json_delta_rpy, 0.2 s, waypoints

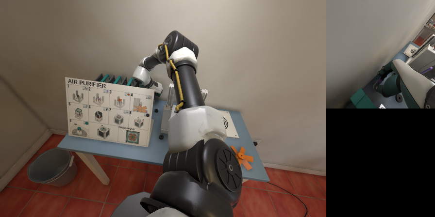R 389 -686 78, 25 -21 -94, -76 -65 -6, 12, tips 15 31 125, 24 56 126, 6 59 126, -10 41 65, -22 39 59. Base. Head -64 42. Camera 76 -81 610, 26 -66 -70, -89 -44 9

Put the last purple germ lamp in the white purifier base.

{"arm": {"grip": 0.00, "thumb": {"thumb_x": 0.0, "thumb_y": 2.7, "thumb_z": -0.4}, "index": {"index_x": 0.0, "index_y": -5.4, "index_z": -0.5}, "middle": {"middle_x": 0.0, "middle_y": -4.2, "middle_z": -0.9}, "ring": {"ring_x": 0.0, "ring_y": 0.1, "ring_z": -0.2}, "little": {"little_x": 0.2, "little_y": 0.0, "little_z": 0.0}}, "base": {"forward": -0.1, "left": 0.0, "turn_left": 0.0}, "head": {"pan": 0.1, "tilt": 0.0}}
